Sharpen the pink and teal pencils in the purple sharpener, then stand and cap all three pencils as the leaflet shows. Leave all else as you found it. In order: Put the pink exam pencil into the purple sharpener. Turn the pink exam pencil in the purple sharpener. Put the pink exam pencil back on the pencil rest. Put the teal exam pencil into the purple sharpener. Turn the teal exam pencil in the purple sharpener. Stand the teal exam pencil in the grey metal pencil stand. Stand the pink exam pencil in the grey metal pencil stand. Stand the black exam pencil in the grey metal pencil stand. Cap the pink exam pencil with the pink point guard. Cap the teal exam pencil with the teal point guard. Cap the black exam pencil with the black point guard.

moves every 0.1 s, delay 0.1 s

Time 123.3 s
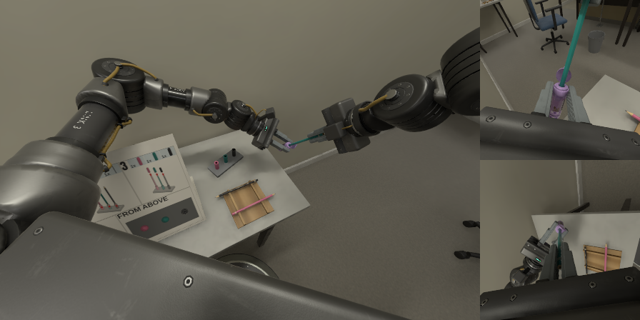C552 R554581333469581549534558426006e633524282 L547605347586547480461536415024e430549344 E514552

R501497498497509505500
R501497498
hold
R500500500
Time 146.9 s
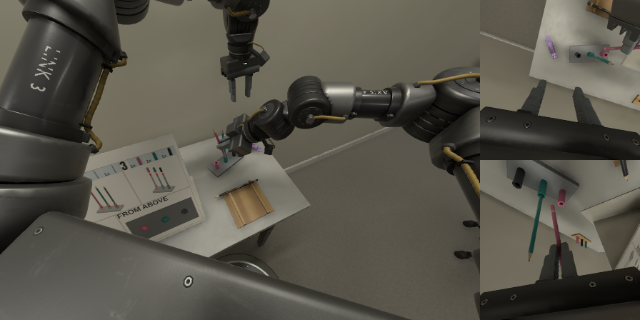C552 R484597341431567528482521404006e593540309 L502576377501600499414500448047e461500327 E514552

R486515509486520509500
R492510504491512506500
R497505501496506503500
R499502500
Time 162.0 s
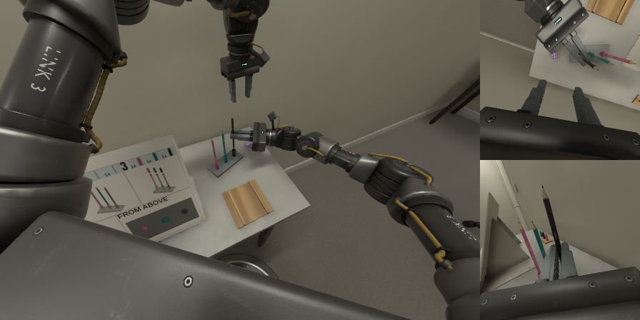C552 R493604361400500509509500600006e600587300 L502576377501600499414500448047e461500327 E514552

R499503500
R499505500
R500506500
R500506500
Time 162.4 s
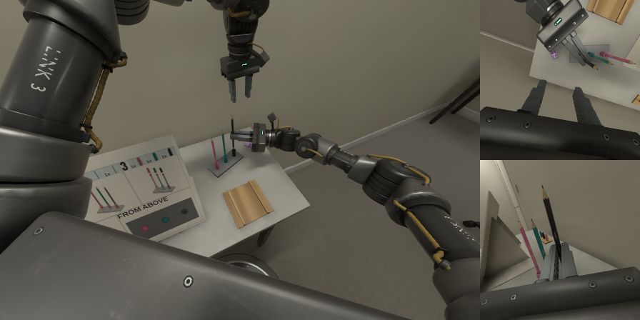C552 R493605361400499509509499600006e599588300 L502576377501600499414500448047e461500327 E514552

R500506500
R500506500
R500506500
R500506500
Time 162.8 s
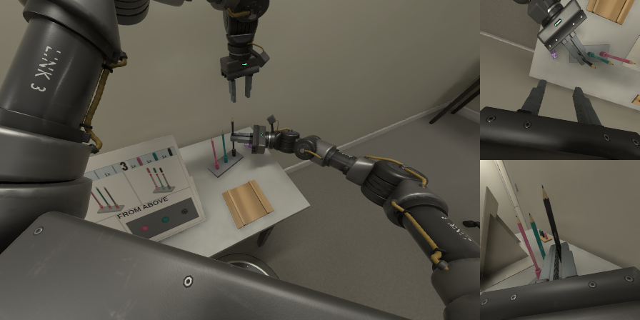C552 R493607361400499509509499600006e598589300 L502576377501600499414500448047e461500327 E514552

R500506500
R500506500
R500506499
R500506499
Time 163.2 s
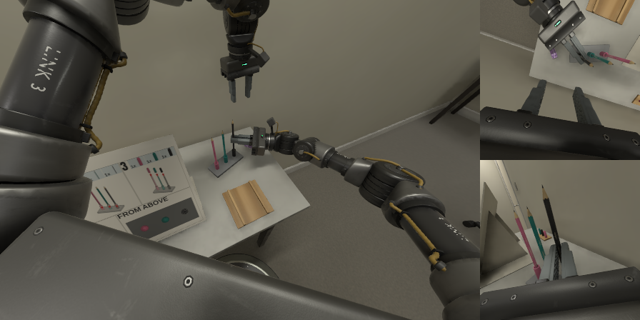C552 R493609361400499509509499600006e597590300 L502576377501600499414500448047e461500327 E514552

R500506500
R500506500
R500506500
R500505500
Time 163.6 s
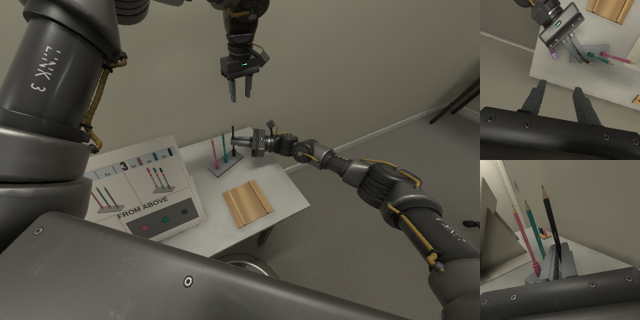C552 R493612361400499509509499600006e597591300 L502576377501600499414500448047e461500327 E514552

R500504500
R500503500
R500502500
hold
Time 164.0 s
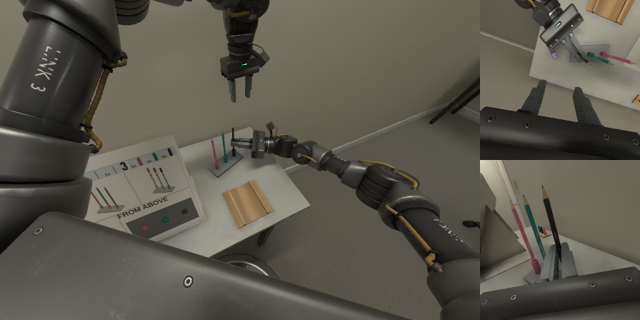C552 R493614361400499509509499600006e596592299 L502576377501600499414500448047e461500327 E514552

hold
R500501500500500500519
hold
hold
hold
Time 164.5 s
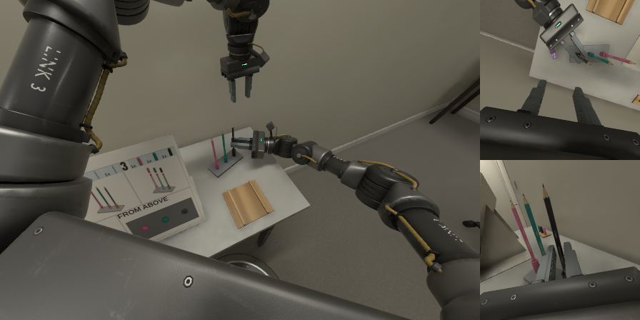C552 R493614361400499509509499600025e596592299 L502577377501600499414500448047e461500327 E514552

hold
hold
hold
R504499500
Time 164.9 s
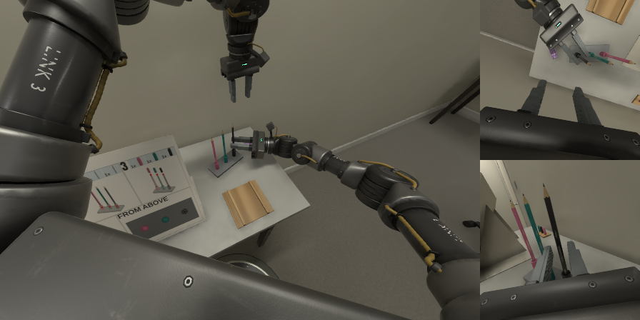C552 R493614361400499509509499600025e596592299 L502576377501600499414500448047e461500328 E514552

R510498499
R519496498500501499500
R526494497500500498500
R535491496499500494500
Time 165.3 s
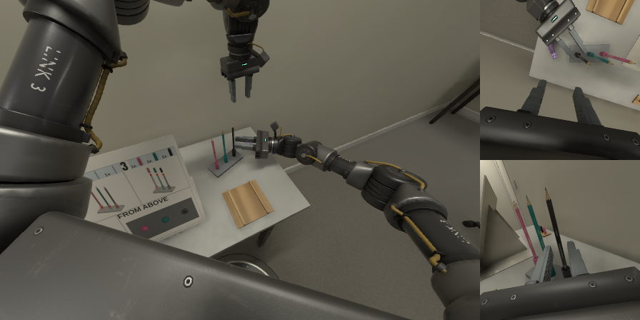C552 R498613361400500510510499600025e599592298 L502576377501600499414501448047e461500327 E514552

R542489495499500490500
R552492494498500482500
R559498494497499475500
R557503494497499472500
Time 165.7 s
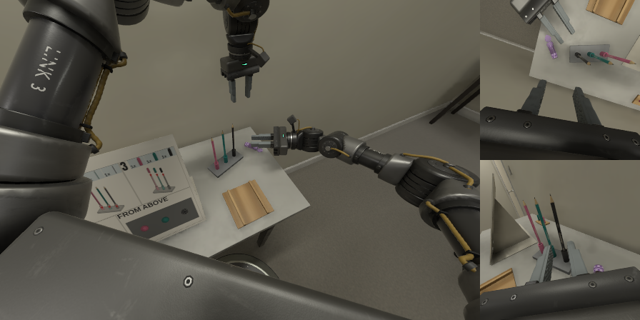C552 R516610359402517510510499600025e614581296 L502577377501600499414500448047e461500327 E514552

R549506495497500473500
R535506496498500479500
R522504497498499486500
R510502499499499492500
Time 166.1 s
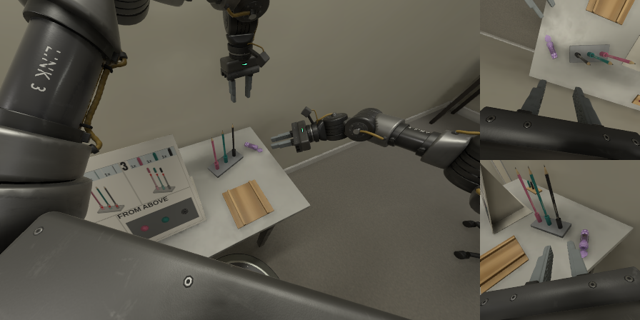C552 R534612357413549509509499600025e624559294 L502576377501600499414501448047e461500328 E514552

hold
hold
hold
R500499499 L500498500
R500495499e500496500 L500495500e500495500
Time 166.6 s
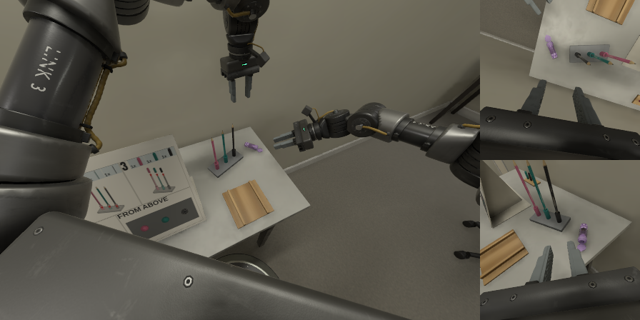C552 R535612357415552508509499600025e624557295 L502576377501600499414500448047e461500327 E514552

R500490500e500491500 L500490500e500490500
R499484500e500484500 L500484499e499484501
R499479500e500480500 L499479499e500479500
R500474500e501476500 L500474500e501476499
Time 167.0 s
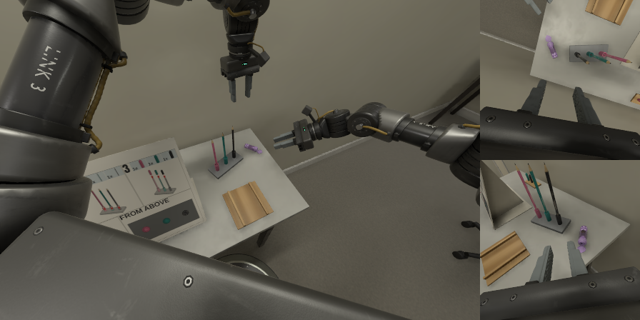C552 R535612357415552508509499600025e624557295 L502576377501600499414500448047e461500327 E514552

R500472500e501474499 L500472500e502475498
R500474499e501475500 L500474500e501476499
R500475499e501476500 L500475500e500476499
R500476500e500477500 L500477500e500477500
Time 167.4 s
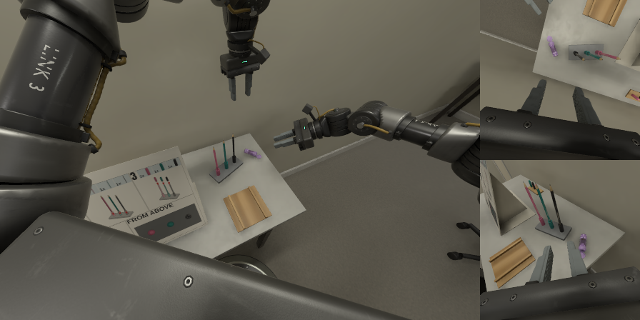C552 R535610357415552508509499600025e624556295 L502575377501600499414501448047e461499327 E514552

R500476500e500477500 L500477500e500477500
R500478500e500478500 L500478499e500478501
R500478500e500477500 L500477499e500477500
R500477500e500477500 L500477500e500477500
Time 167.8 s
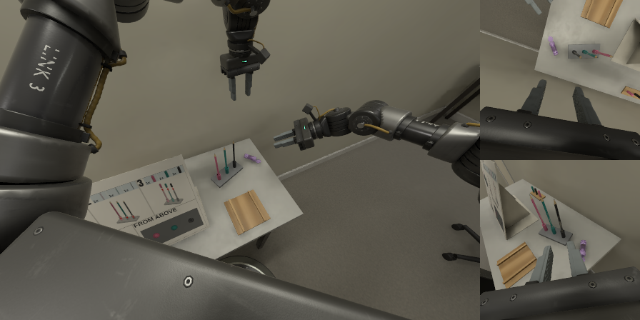C552 R535610357415552508509499600025e624557295 L503575377501600499414500448047e462499327 E514552

R500477500e500477500 L500477500e500477500
R500477500e500477500 L500477500e500477500
R500478500e500477500 L500477500e500477500
R499477500e500477500 L500477500e500477500
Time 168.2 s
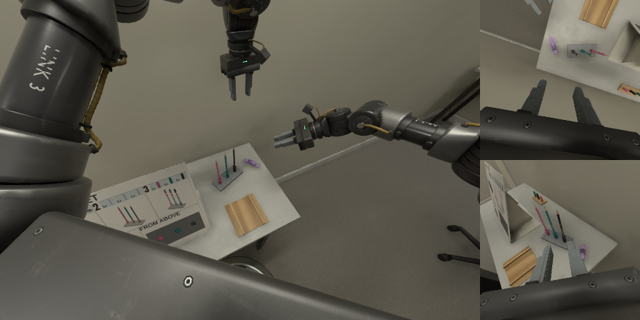C552 R535610357415552508509499600025e624557295 L503575377501600499414501448047e462499327 E514552

R500477500e500477500 L499478500e499477500
R500478500e500478500 L499478499e499478500
R500480500e500479500 L500479499e499479500
R500478499e500479500 L500478500e500479500
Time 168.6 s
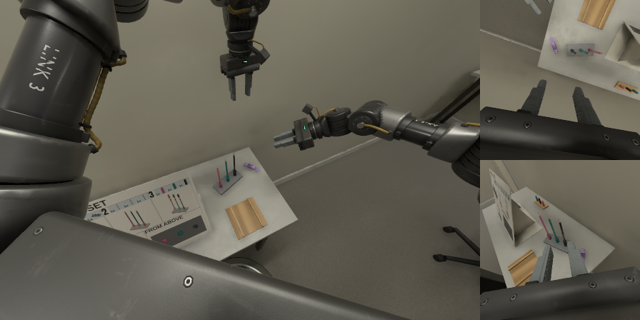C552 R535610357415552508509499600025e624556295 L502575377501600499414500448047e461499327 E514552

R500477500e500478500 L500478500e500478500
R500478500e500478500 L500478500e500478500
R499481500e500479500 L500480500e499479501
R499483499e499481500 L500484500e498480503
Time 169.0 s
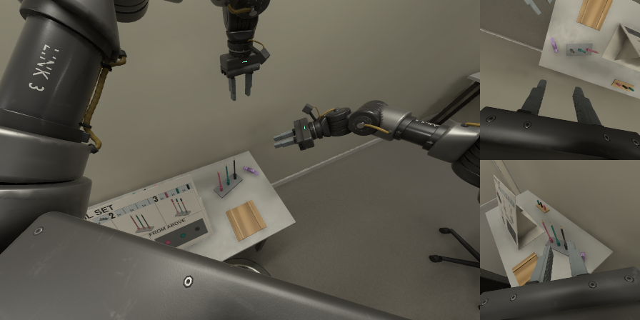C552 R535610357415552508509499600025e624556295 L502575377501600499414500448047e461499327 E514552

R500489500e500487500 L500490500e498486502
R500495500e500494500 L500495500e499493501
Re500499500
hold
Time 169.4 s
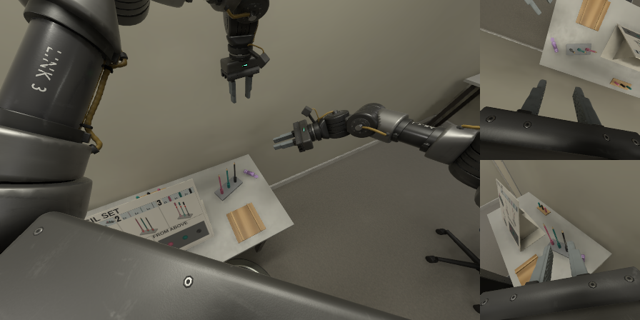C552 R535612357415552508509499600025e624558295 L503577377501600499414500448047e461500328 E514552

hold
hold
L500501497499497496500
R500499500 L500505492498493490486
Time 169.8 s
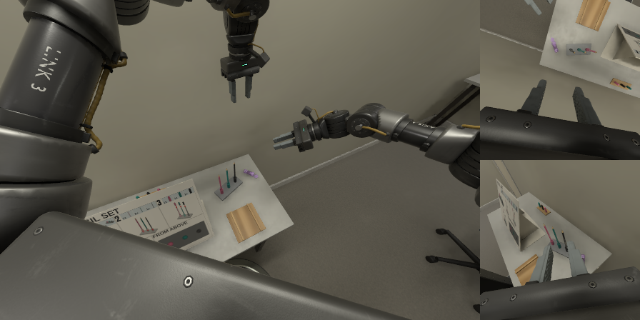C552 R535612357415552508509499600025e624558295 L503577377501600499415501448047e461500328 E514552

L497513484496488482500
L493519477494483475500
L487526470491478472500
L481531465489475472500
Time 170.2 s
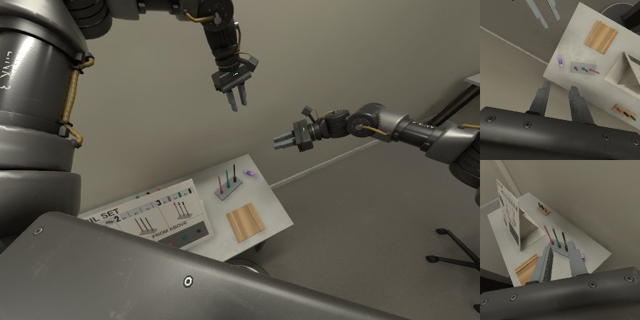C552 R535612357415552508509499600025e624558295 L501583370527596496428518433033e437505333 E514552

L475535463487474474500
L470537463486474477500
L464539466485475481500
L458541470485477485500
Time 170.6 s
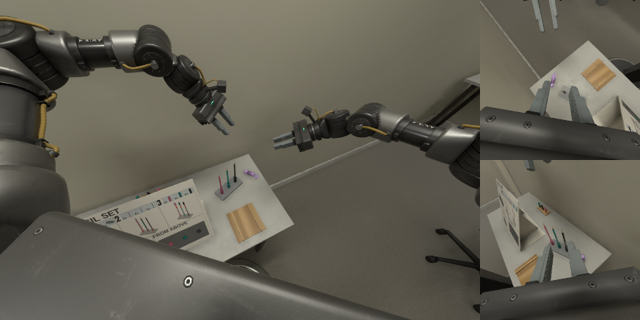C552 R535612357415552508509499600025e624557295 L492597356559581497463523410033e399529332 E514552

L454542474485478489500
L452542478485480492500
L450540482486481495500e456525458
L448541485488481497500e461519458
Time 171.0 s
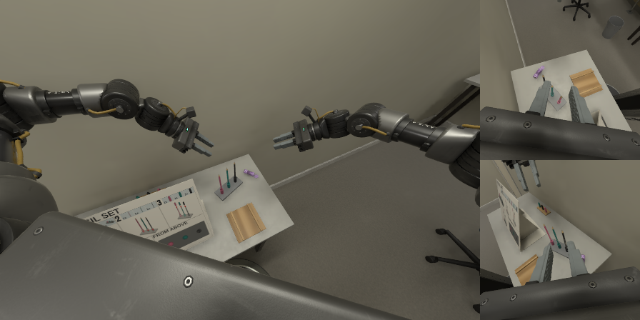C552 R535612357415552508509499600025e624558295 L474613347570571501494507400033e375547317 E514552

L448540488489482499500
L446542490489483501500
L444541493490483503500
L443541496492483505500
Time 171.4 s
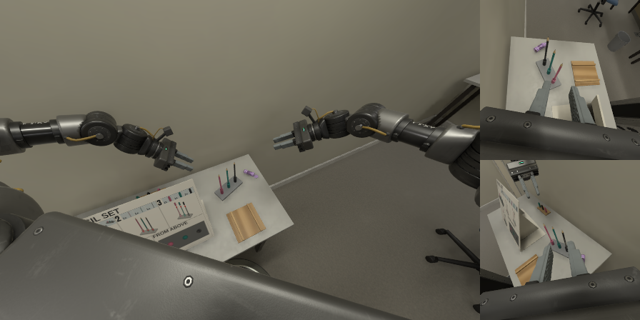C552 R535612357415552508509499600025e624558295 L452630342570571507519491402033e361554301 E514552

L443541498493484507500
L442541500494484508500
L442541502496484509500
L442542503497484511500
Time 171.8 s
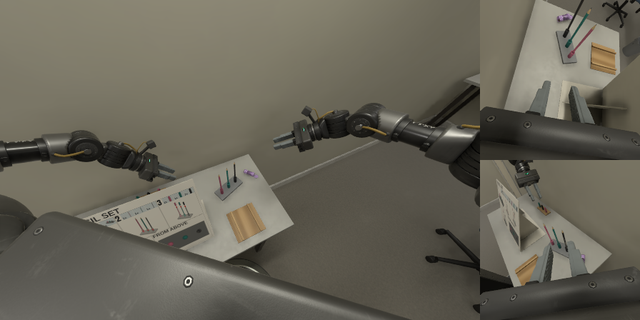C552 R535612357415552508509499600025e624558295 L429646341561578515542485410033e355556290 E514552

L444542505498484512500
L449539506500485513500
L457535506501487513500
L467530505501489512500
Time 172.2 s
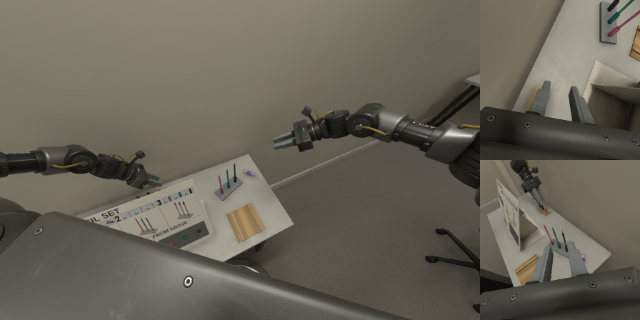C552 R535612357415552508509499600025e624558295 L408662343543587525561492421033e354558287 E514552

L479521504501491509500
L489513503501494506500
hold
L499502500
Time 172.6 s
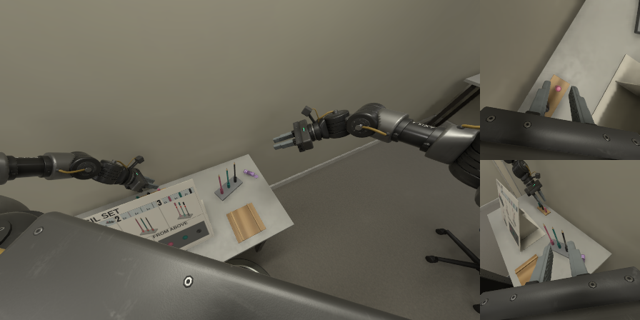C552 R535612357415552508509499600025e624558295 L400670345531591529570499428033e355560288 E514552

hold
hold
hold
L501503500e501499503
L502508500e503502506
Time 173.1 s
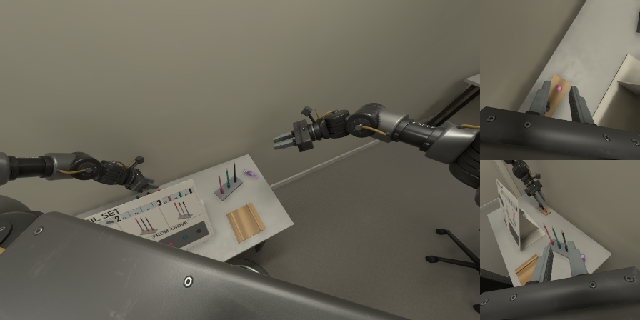C552 R535612357415552508509499600025e624558295 L400670344530591529570500429033e355561289 E514552

L502515500e506506511
L502521499e507510511
L502523500501500500500e507513510
L501523499
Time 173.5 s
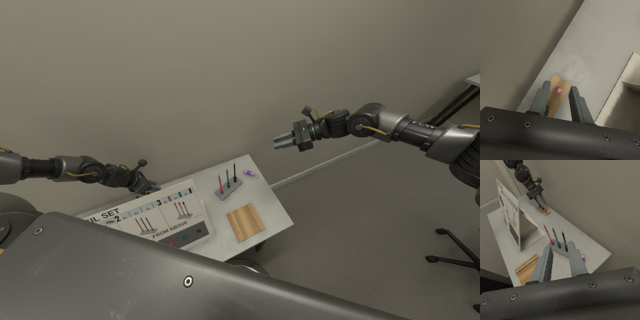C552 R535612357415552508509499600025e624558295 L400677345530591529570500429033e357563292 E514552

L501519499
L501515499
L500510500
L500506500
